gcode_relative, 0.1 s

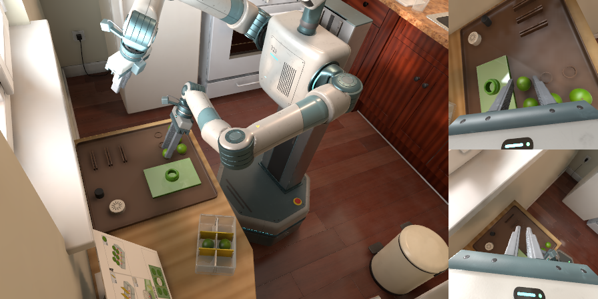R 707 -121 364, 18 -39 -90, -90 -44 1, 17. L 578 -67 38, 49 10 -87, -26 -93 -25, 53. Base. Camera 945 699 1041, -43 -50 -75, -83 55 11

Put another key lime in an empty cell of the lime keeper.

G4 P0
